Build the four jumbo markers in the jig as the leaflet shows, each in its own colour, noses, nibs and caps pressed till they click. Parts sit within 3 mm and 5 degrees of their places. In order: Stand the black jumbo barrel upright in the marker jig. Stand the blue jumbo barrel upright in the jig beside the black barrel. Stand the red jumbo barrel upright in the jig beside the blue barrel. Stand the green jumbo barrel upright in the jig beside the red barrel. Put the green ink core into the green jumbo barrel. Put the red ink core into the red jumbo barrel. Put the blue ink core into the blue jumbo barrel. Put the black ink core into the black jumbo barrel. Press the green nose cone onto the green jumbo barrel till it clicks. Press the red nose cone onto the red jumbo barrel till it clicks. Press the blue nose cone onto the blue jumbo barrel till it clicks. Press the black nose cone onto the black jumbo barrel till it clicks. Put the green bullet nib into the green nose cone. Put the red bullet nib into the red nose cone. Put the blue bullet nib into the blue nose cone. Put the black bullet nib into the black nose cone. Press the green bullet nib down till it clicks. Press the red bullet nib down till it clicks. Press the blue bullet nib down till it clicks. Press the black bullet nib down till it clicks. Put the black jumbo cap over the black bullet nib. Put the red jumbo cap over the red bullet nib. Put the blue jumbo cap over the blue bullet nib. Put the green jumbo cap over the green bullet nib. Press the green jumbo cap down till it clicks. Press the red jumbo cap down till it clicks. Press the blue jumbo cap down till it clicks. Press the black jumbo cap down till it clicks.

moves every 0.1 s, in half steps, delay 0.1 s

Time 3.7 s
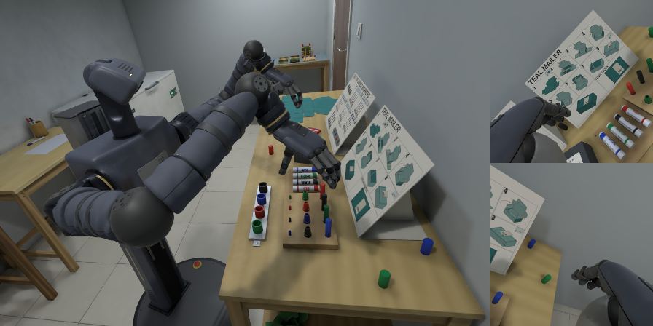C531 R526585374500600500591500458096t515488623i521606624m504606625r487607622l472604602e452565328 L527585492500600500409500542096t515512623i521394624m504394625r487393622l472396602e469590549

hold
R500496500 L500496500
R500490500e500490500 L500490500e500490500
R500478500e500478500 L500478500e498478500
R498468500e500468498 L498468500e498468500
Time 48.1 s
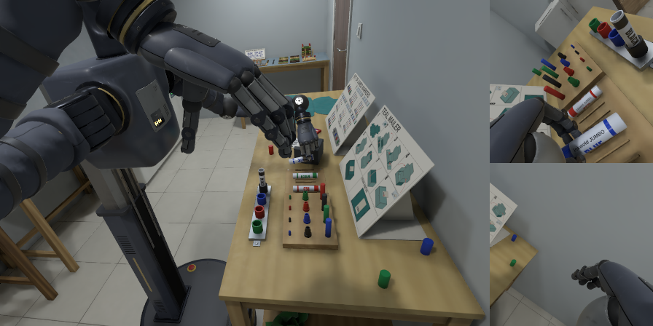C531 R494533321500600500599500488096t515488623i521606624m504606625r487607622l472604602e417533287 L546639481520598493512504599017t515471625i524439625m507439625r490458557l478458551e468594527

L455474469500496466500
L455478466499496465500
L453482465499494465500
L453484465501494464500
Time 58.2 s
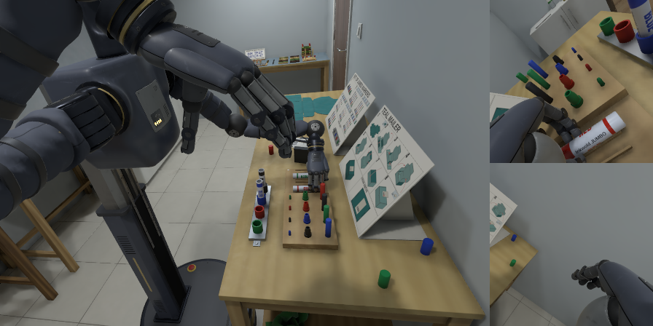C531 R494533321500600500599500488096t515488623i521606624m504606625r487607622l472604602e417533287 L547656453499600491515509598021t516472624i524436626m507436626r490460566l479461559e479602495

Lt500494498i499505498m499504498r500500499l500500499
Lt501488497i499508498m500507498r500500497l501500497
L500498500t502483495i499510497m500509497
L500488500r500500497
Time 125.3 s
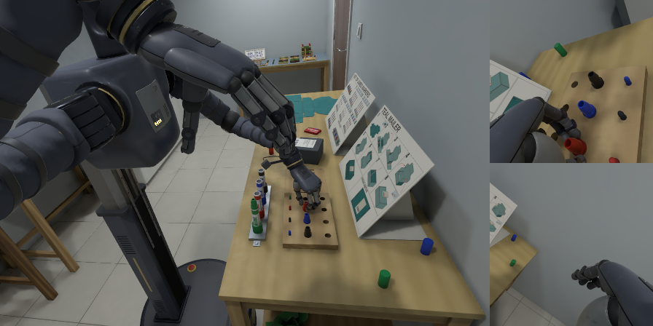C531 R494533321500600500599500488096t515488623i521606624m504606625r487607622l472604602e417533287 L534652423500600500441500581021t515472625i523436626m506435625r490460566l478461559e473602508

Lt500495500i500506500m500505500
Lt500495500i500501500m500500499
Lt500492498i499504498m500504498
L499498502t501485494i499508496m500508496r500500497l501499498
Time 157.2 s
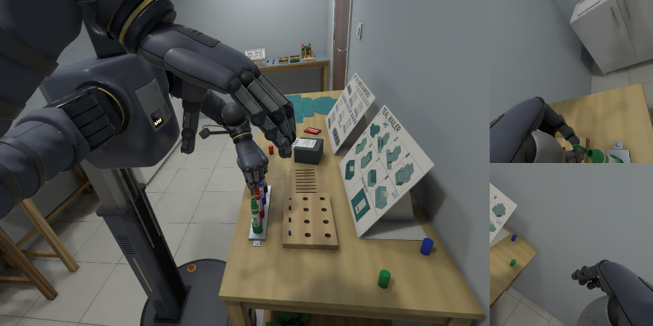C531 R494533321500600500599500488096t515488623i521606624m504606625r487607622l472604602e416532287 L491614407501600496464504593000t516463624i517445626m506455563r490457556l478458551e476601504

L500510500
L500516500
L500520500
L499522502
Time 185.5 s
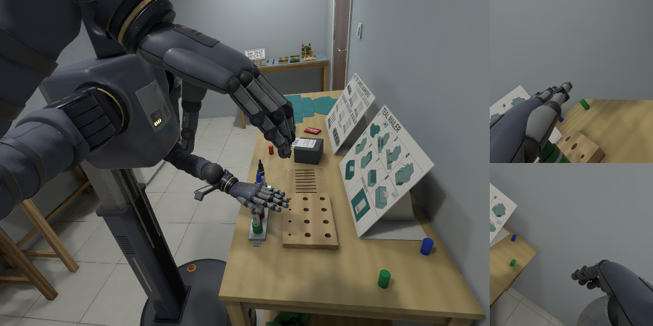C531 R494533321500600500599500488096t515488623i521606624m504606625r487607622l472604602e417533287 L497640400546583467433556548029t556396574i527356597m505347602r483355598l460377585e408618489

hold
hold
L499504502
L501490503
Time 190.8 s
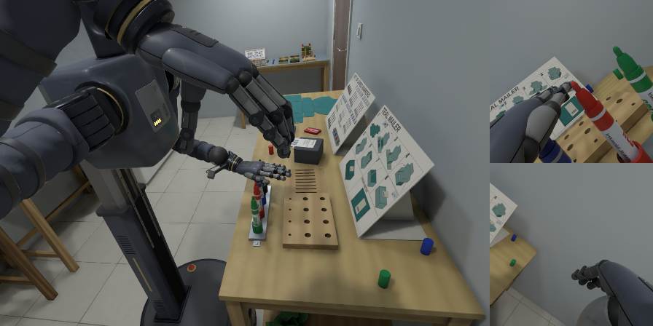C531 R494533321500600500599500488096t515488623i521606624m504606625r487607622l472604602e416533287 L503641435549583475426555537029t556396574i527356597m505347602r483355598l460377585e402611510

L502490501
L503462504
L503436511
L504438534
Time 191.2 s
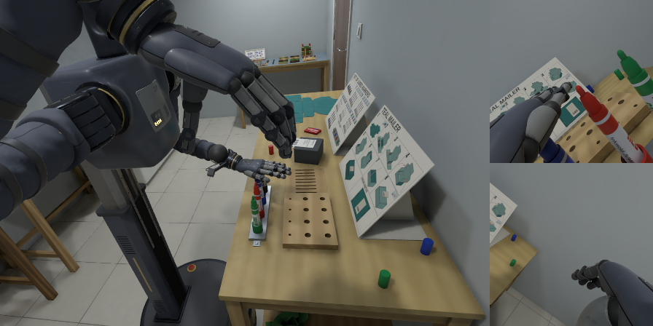C531 R494533321500600500599500488096t515488623i521606624m504606625r487607622l472604602e417533287 L503639436549584475425555538029t556396574i527356597m505347602r483355598l460377585e403611512

L508456557
L511492568
L510526565
L507542542
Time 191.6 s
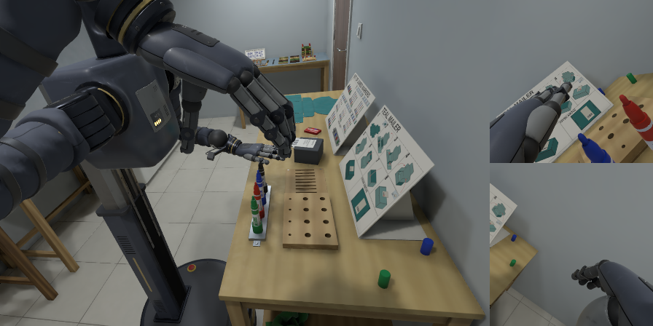C531 R494533321500600500599500488096t515488623i521606624m504606625r487607622l472604602e417533287 L505629447550583475426556537029t556396574i527356597m505347602r483355598l460377585e405605524

L503544520
L502536505
L499528502
L500524500
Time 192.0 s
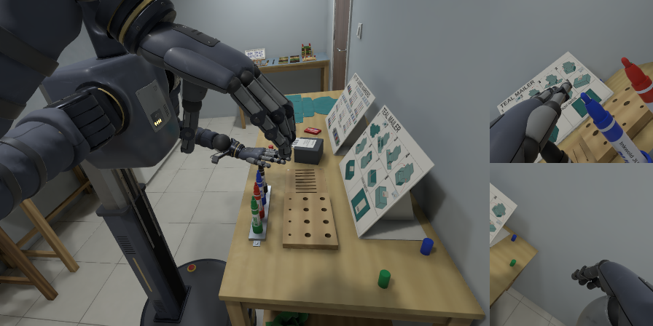C531 R494533321500600500599500488096t515488623i521606624m504606625r487607622l472604602e417533287 L506638453550583475426556537029t556396574i527356597m505347602r483355598l460377585e403603525

L500522500
L499524502
L499524502
hold
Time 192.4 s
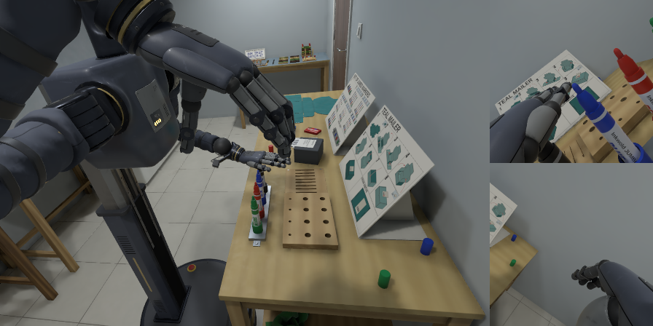C531 R494533321500600500599500488096t515488623i521606624m504606625r487607622l472604602e417533287 L506641452550583475426556537029t556396574i527356597m505347602r483355598l460377585e402604523

L501524503
hold
hold
L501512503
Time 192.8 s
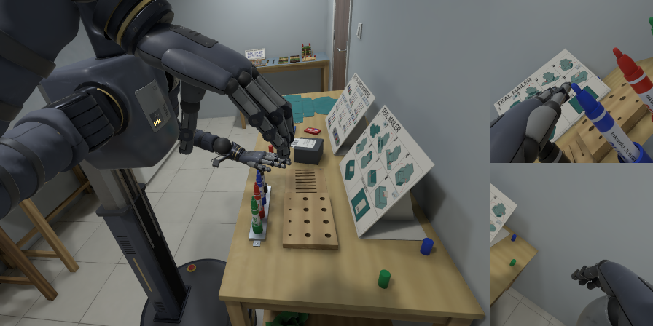C531 R493533320500600500599500488096t515488623i521606624m504606625r487607622l472604602e416533287 L506641452549583475426555538029t556396574i527356597m505347602r483355598l460377585e403604524

L501498503
L502476501e501494507
L503452499e508490518
L503448499e515490519
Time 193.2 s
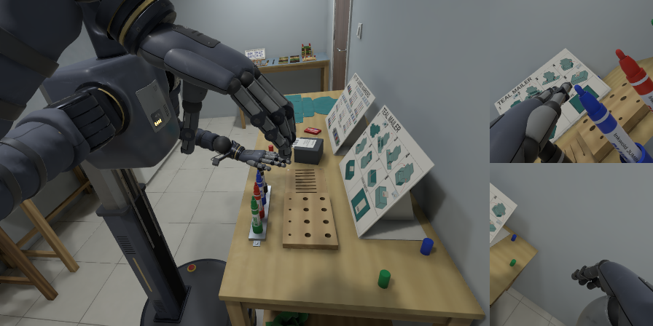C531 R494533321500600500599500488096t515488623i521606624m504606625r487607622l472604602e417533287 L506639453549584476425555538029t556396574i527356597m505347602r483355598l460377585e403603526

L504458502500500500500
L510464503504500509500
L518464505508500518500
L524462506512500525500
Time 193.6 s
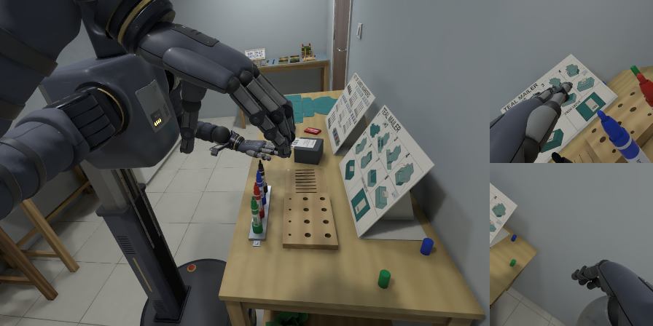C531 R494533321500600500599500488096t515488623i521606624m504606625r487607622l472604602e417533287 L507629453547585476424553538029t556396574i527356597m505347602r483355598l460377585e409601531

L526460507516500529500
L527458510517500532500
L527460510517500532500
L527462510517500532500
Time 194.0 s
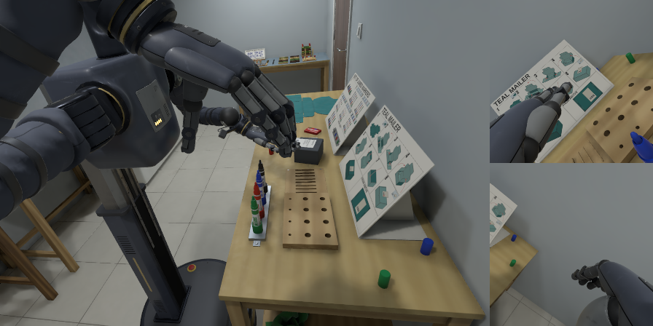C531 R494533321500600500599500488096t515488623i521606624m504606625r487607622l472604602e417533287 L512620455528595486415531542029t556396574i527356597m505347602r483355598l460377585e433598538

L527466513516500529500
L526472512512500525500
L522476510510500519500
L517482507507500513500
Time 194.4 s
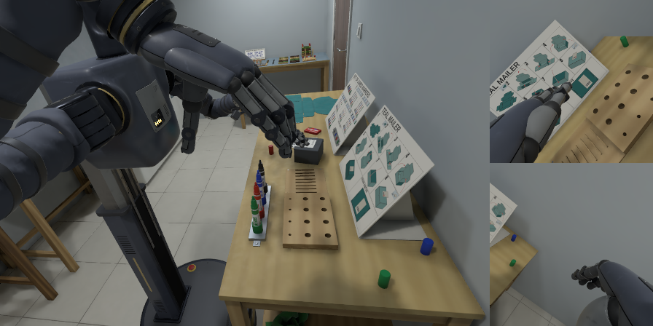C531 R494533321500600500599500488096t515488623i521606624m504606625r487607622l472604602e417533287 L517613458506600497411507544029t556396574i527356597m505347602r483355598l460377585e453595535

L511486504
L505492503
L502498501500500500500
hold
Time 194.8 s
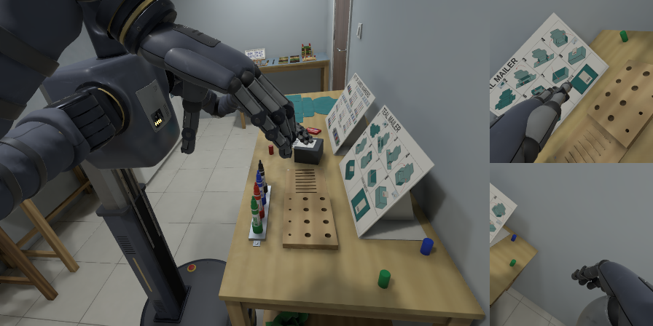C531 R494533321500600500599500488096t515488623i521606624m504606625r487607622l472604602e417533287 L519610460500600500410500545029t556396574i527356597m505347602r483355598l460377585e459594534

hold
L500500500l500498498
Lt510507503i500505505m500502502r500502501
Lt522529518i499516515m501513511r500525518l501507506
Lt517558536i498528522m501530519r504575518l506542520
Lt487583546i498527519m502536520r507599483l515576503
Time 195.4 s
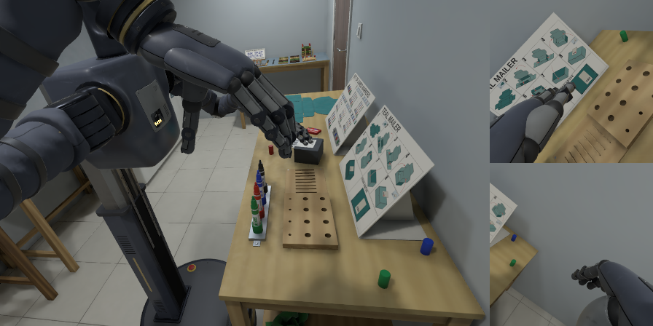C531 R494533321500600500599500488096t515488623i521606624m504606625r487607622l472604602e417533287 L519610460500600500411500545032t565403578i527362603m505350605r483360602l460378586e459594534

Lt441592534m501533513r507578455l517574472
Lt442565516i499513506m501520505r504534453l508545458
Lt463536501l505512469
Lt485512497m500503500r500501493l504501490
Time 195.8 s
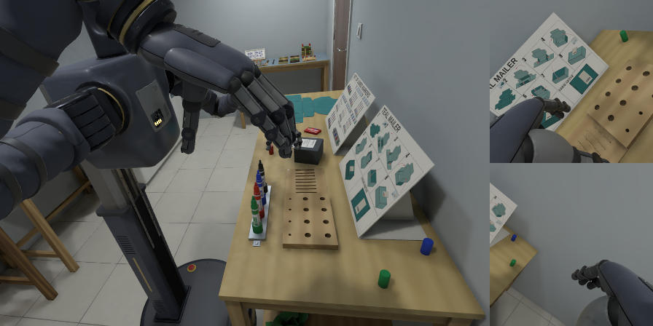C531 R494533321500600500599500488096t515488623i521606624m504606625r487607622l472604602e417533287 L519610460500600500411500545095t530500626i524389622m506391625r490460576l475461573e459594534

Li500502501r500500495l502500495
Ll502499497 B500500497
B500500486
B500500469
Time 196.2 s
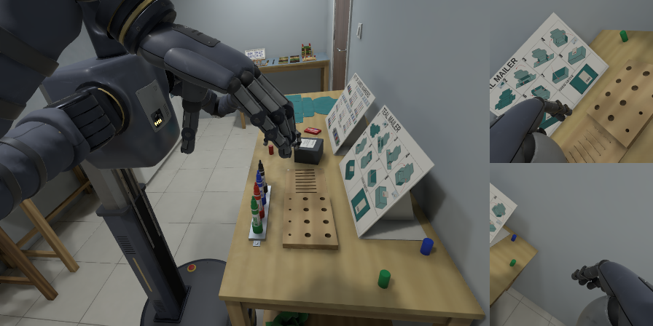C531 R494533321500600500599500488096t515488623i521606624m504606625r487607622l472604602e416533287 L519610459500600500411500545096t515512623i524394624m506393625r490460567l479461561e459594534

R497500496 B500500453
L500498496 B500500442
R495500496 B500500438
L499500497500502500500 B500500439
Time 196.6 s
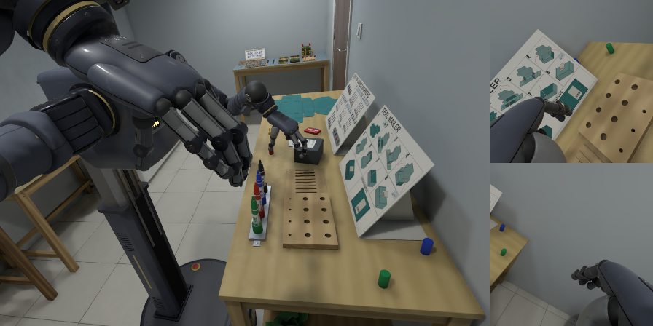C531 R479533310500600500597500475096t515488623i521606624m504606625r487607622l472604602e398533286 L523610444500600500417500556096t515512623i524394624m506393625r490460566l479461560e472594525

B500500446
L501500504500500500500 B500500459
B500500475
R504500503
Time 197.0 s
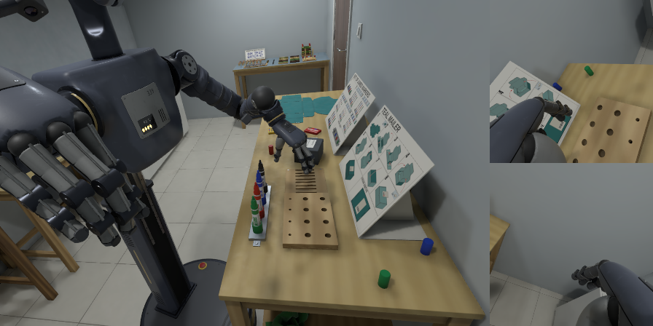C531 R458533298500600500591500459096t515488623i521606624m504606625r487607622l472604602e374533289 L524610424500600500428500570096t515512623i524394624m506393625r490460566l479461560e488594512

R506500503
hold
L500500502
hold
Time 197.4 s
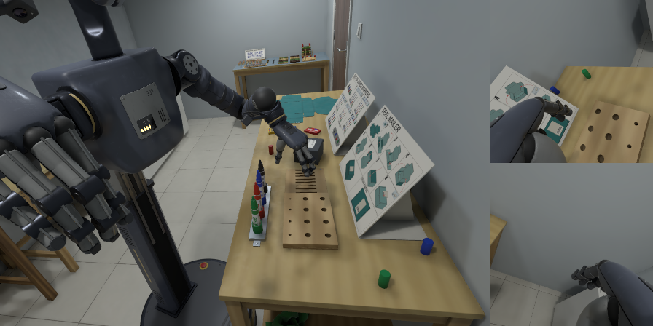C531 R457533298500600500591500458096t515488623i521606624m504606625r487607622l472604602e372533290 L524610422500600500429500571096t515512623i524394624m506393625r490460566l479461560e489594511

hold
L500500500
hold
hold
hold
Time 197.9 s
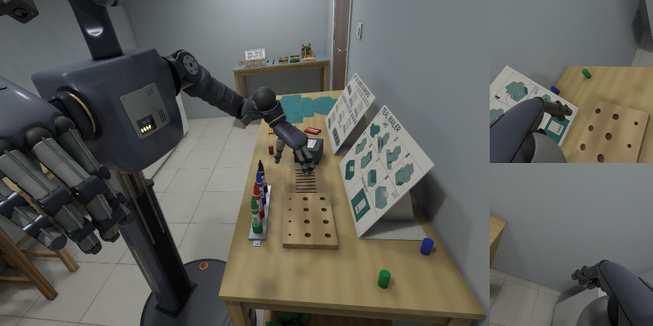C531 R457533298500600500591500458096t515488623i521606624m504606625r487607622l472604602e373533290 L524610422500600500429500570096t515512623i524394624m506393625r490460566l479461560e489593512

L506500509t500494501i500510501m500506500
L515500519t500488501i500516501m500512500
L528502538500496500500i500515501m500512500
L541504554502494498500t500488500i500512500m500512500
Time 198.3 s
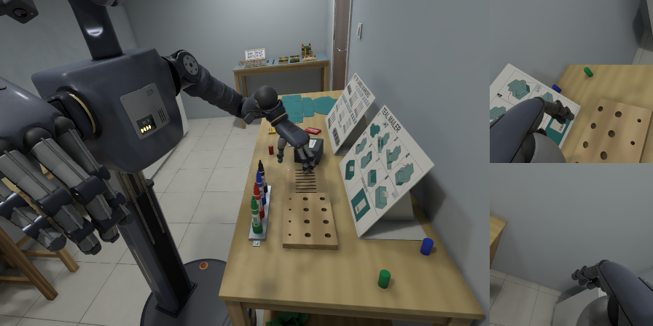C531 R457533298500600500591500458096t515488623i521606624m504606625r487607622l472604602e373533290 L525610424500600500429500571090t515506624i524404625m506399625r490460566l479461560e489592514

L550508568504490499500t500488500i500513500m500512500
L557508578505486497500t500487500i500512500m500512500
L560508580505484497500t500487500i500512500m500512500
L560508580505484497500t500489500i500505500m500512500
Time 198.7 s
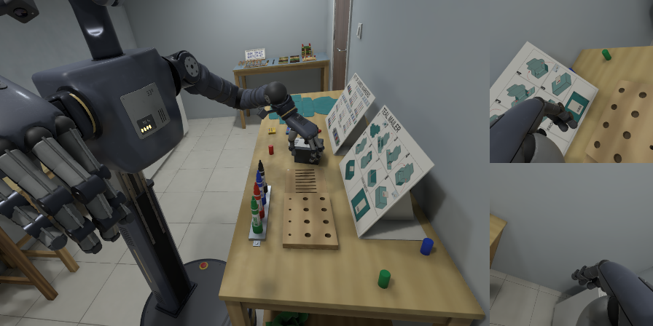C531 R457533298500600500591500458096t515488623i521606624m504606625r487607622l472604602e373533290 L538612441502600503423499564056t515489624i524421625m506416625r490460566l479461560e485585524

L558510580505484497500t500490500i500505500m500511500
L559510578507484497500t500501500i500502500m500501500
L561510578507486497500t500496499i499506499m500501499r500500499l500500499
L560512580505484495500t500497500i500502500m500503500r500499500l500501500
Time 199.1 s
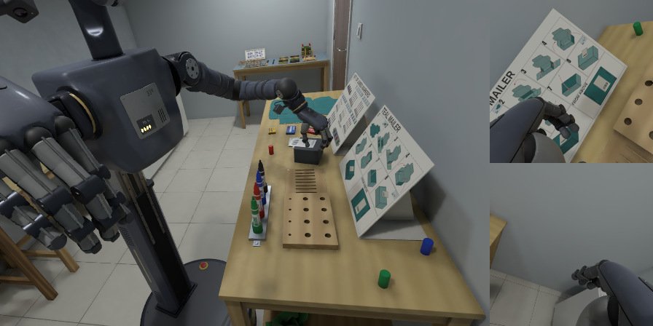C531 R457533298500600500591500458096t515488623i521606624m504606625r487607622l472604602e373533290 L549613457503600507417499555038t515480624i524427625m506427625r490460566l479461560e482577533

L560514580505484495500i500501500m500504500
L559516578507484497500t500499501m500502501r500500501
L559516578507484497500t500498500i500502500
L561518578505484497500t500493498i500504499m500503499r500500498l500499498
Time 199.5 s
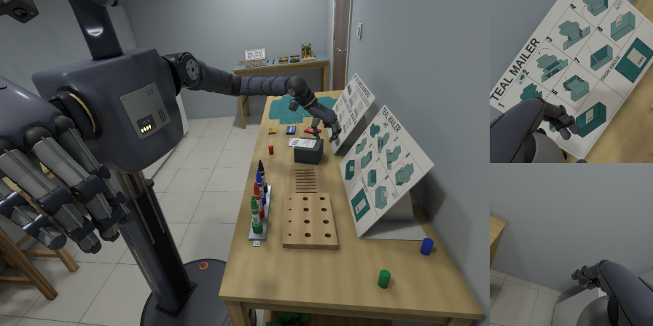C531 R457533298500600500591500458096t515488623i521606624m504606625r487607622l472604602e373533290 L564617477504599512410499543034t515478625i524429625m506428625r490460566l479461560e481573536

L559520578507484495500t500499500i500500501m500501500r499500500l500499500
L557524576507486495500i500498500
L554528571505486497500r500500501l500500501
L548532562505488497500i500499500
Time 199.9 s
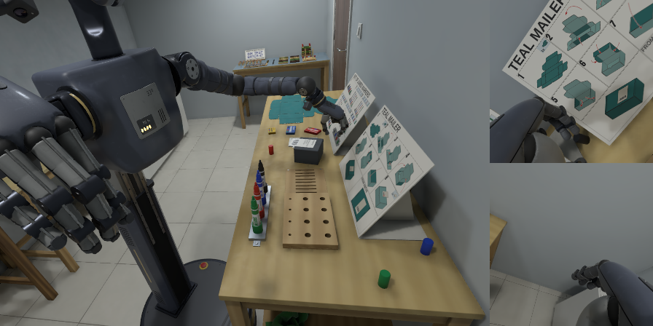C531 R457533298500600500591500458096t515488623i521606624m504606625r487607622l472604602e373533290 L577622495505599516405499532032t515476624i524430625m506429625r490460566l478461559e482573535

L536532547505492497500
L524532533502496498500
L513526519
L505518507
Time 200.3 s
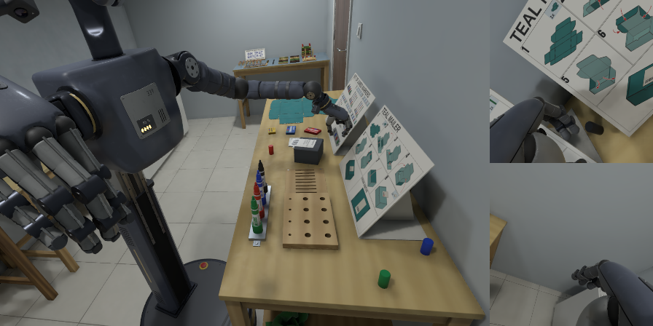C531 R457533298500600500591500458096t515488623i521606624m504606625r487607622l472604602e373533290 L584629505505598518404500527033t515477625i524429626m506429625r490460566l478461560e484576532

L502508500
hold
L500500500
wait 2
L507506497500498500500
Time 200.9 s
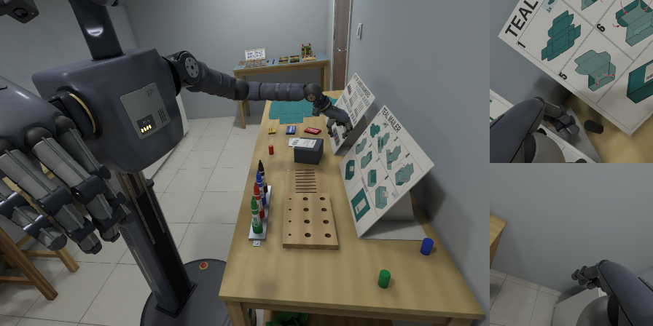C531 R457533298500600500591500458096t515488623i521606624m504606625r487607622l472604602e373533290 L585631505505598519404500527033t515477625i524429626m506429625r490460566l478461560e484577531

L513514494502496498500
L522526490504496499500
L531534485504496499500
L531534485
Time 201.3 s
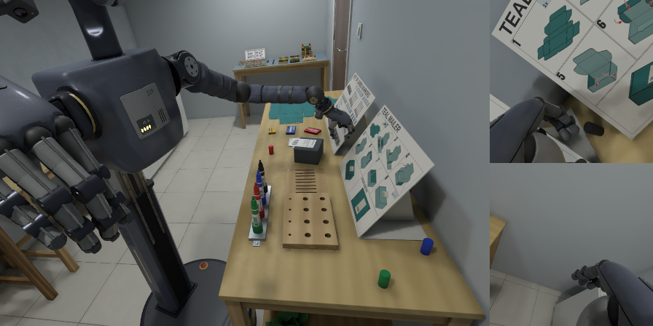C531 R457533298500600500591500458096t515488623i521606624m504606625r487607622l472604602e373533290 L588634504505598520403500525033t515477625i524429626m506429625r490460566l478461560e487580527

L527530489
L521524496
L516518499
L516516501
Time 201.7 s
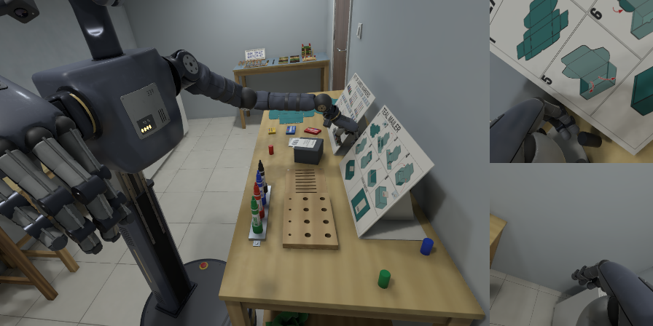C531 R457533298500600500591500458096t515488623i521606624m504606625r487607622l472604602e373533290 L594641502505598521403500524033t515477625i524429626m506429625r490460566l478461560e492584519

L516518501
L516516501
L514516503
L513516505
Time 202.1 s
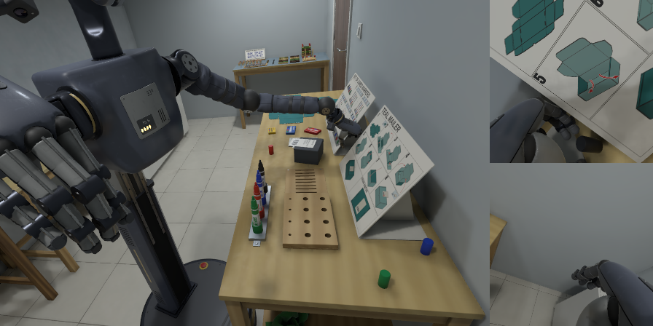C531 R457533298500600500591500458096t515488623i521606624m504606625r487607622l472604602e373533290 L597645502505598521403500524033t515477625i524429626m506429625r490460566l478461560e495585515

L510518502
L504520501
L502520500
L500518500
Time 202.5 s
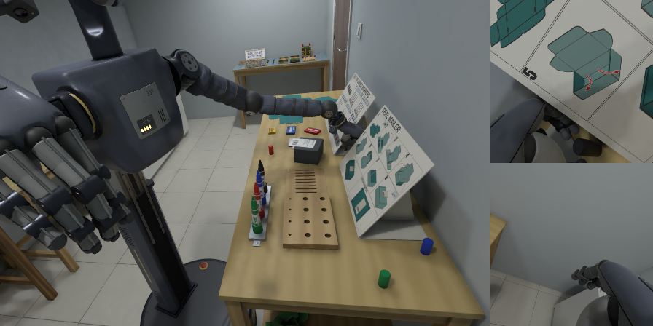C531 R457533298500600500591500458096t515488623i521606624m504606625r487607622l472604602e373533290 L599649503505598521403500524033t515477625i524429626m506429625r490460566l478461560e497586512

L500514500
L500508500
L500502502500498500500
L500500502
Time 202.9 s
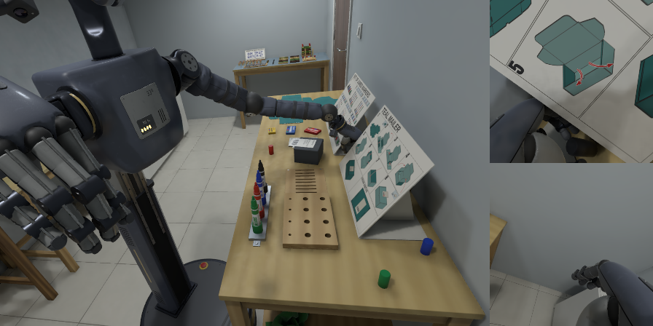C531 R457533298500600500591500458096t515488623i521606624m504606625r487607622l472604602e373533290 L600652503505598521403500524033t515477625i524429626m506429625r490460566l478461560e497587510

Lt500495500i500505500m500505500
Lt500494500i500506500m500510500
Lt500494500i500506500m500506500
Lt500495500i500506500m500506500
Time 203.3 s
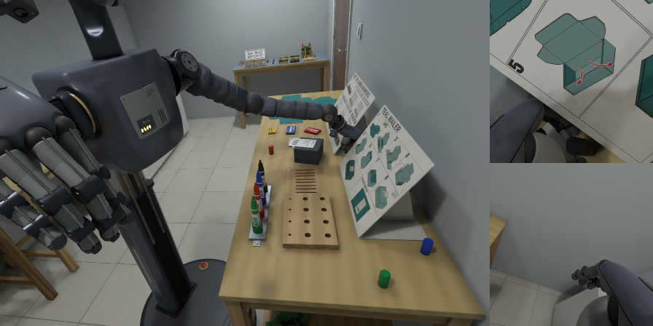C531 R457533298500600500591500458096t515488623i521606624m504606625r487607622l472604602e373533290 L600652503505598521403500523029t515475625i524431626m506431626r490460566l478461560e497587510

Lt500495500i500505500
Lt500497499i500502499m500503499
Lt500491497i499503498m500504498r500500498l501500498
Lt501486495i499505498m500506497r500500497
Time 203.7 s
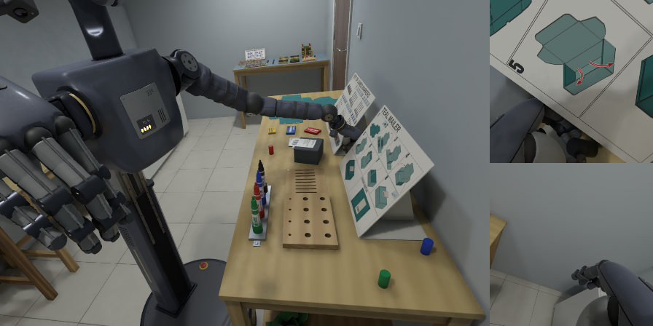C531 R457533298500600500591500458096t515488623i521606624m504606625r487607622l472604602e373533290 L600652503505598521403500523019t515471625i524437626m506438626r490460566l478461560e497587510

L500500500i499506498l501500497
Lt501487496i499507498m499507497r500500497
Li499508498m499508497r500500497l501500498
Ll501500498
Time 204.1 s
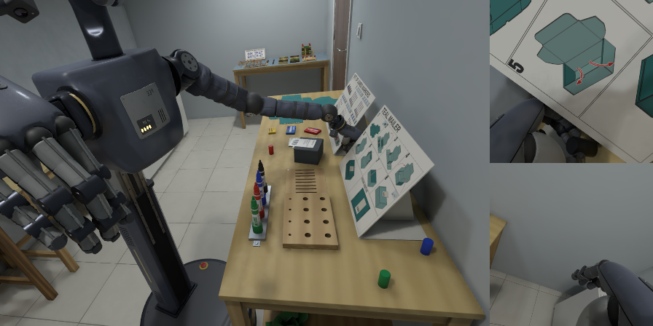C531 R457533298500600500591500458096t515488623i521606624m504606625r487607622l472604602e373533290 L600652503505598521403500523016t516469624i524437625m506438625r490460563l479461557e497587510

Lr500500497l500500498
hold
Lr500500497l500500498
L500498500
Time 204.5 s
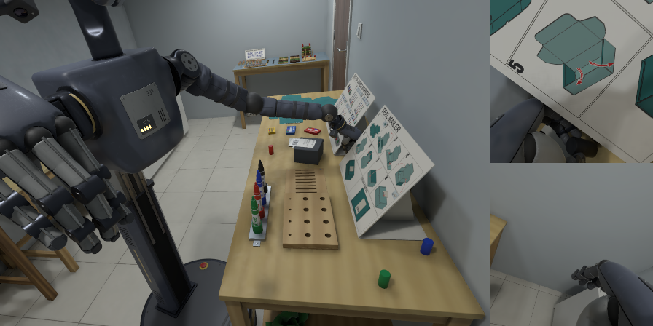C531 R457533298500600500591500458096t515488623i521606624m504606625r487607622l472604602e373533290 L600652503505598521403500523016t516469624i524437625m506439625r490460560l479461554e497587510

L500490500t500487496r500499498l500499498
L500482500
L498478500
L496476497r499499499l500499499
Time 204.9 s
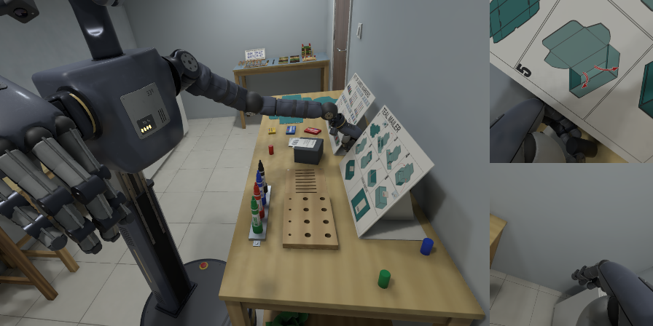C531 R457533298500600500591500458096t515488623i521606624m504606625r487607622l472604602e373533290 L600649503505598521403500523016t516469624i524437625m506439625r491459557l479460552e497586511

L492478499
L486478499
L482480499r500499499l500499499
L480480496
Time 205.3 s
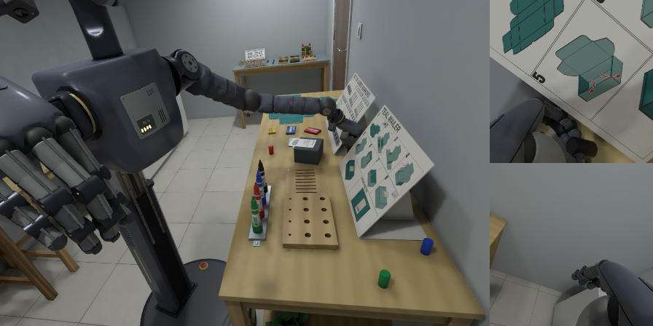C531 R457533298500600500591500458096t515488623i521606624m504606625r487607622l472604602e373533290 L597644503505598521403500523016t515469624i524437625m506439625r490459557l478459551e495585515

L480480498
L480478500
L473470505
L465462512
